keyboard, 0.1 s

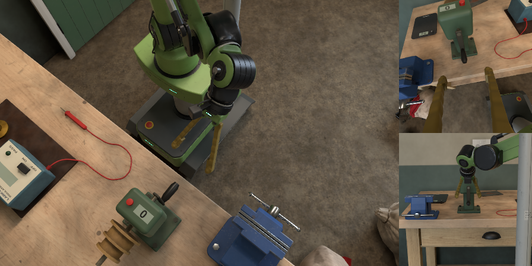R -41 764 269, -38 79 -48, -79 0 62, 96. Camera 1751, -3 92 40, 100 3 0

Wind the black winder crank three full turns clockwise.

> d1
